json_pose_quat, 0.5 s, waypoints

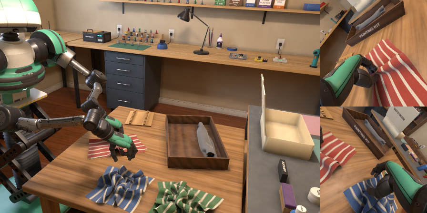R 682 -74 816, 0 1 -100, 73 68 1, 39, tips 15 20 124, 24 74 125, 6 74 125, -10 40 66, -21 39 60. L 532 97 755, 0 0 -100, -73 -68 0, 1, tips 15 -39 123, 23 -55 125, 6 -56 124, -10 -43 56, -22 -41 51. Base. Camera 1129 -770 1425, -35 84 -42, 91 41 4
{"right": {"position": [0.682, -0.074, 0.816], "rotation": [0.000, 0.397, 0.918, 0.004], "gripper": 0.039, "thumb": [0.015, 0.020, 0.124], "index": [0.024, 0.074, 0.125], "middle": [0.006, 0.074, 0.125], "ring": [-0.010, 0.040, 0.066], "little": [-0.021, 0.039, 0.060]}, "left": {"position": [0.532, 0.097, 0.755], "rotation": [0.001, 0.916, -0.400, 0.002], "gripper": 0.001, "thumb": [0.015, -0.039, 0.123], "index": [0.023, -0.055, 0.125], "middle": [0.006, -0.056, 0.124], "ring": [-0.010, -0.043, 0.056], "little": [-0.022, -0.041, 0.051]}, "base": [0.000, 0.000, 0.000]}

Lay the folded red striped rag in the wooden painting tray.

{"right": {"position": [0.678, -0.070, 0.816], "gripper": 0.045, "thumb": [0.015, 0.017, 0.124], "index": [0.024, 0.077, 0.125], "middle": [0.006, 0.077, 0.125]}, "left": {"position": [0.532, 0.097, 0.757], "rotation": [-0.048, 0.913, -0.403, 0.035], "gripper": 0.000, "thumb": [0.017, -0.053, 0.118], "index": [0.022, -0.047, 0.122], "middle": [0.006, -0.049, 0.121], "ring": [-0.010, -0.043, 0.055], "little": [-0.021, -0.041, 0.051]}, "base": [0.000, -0.001, 0.000]}
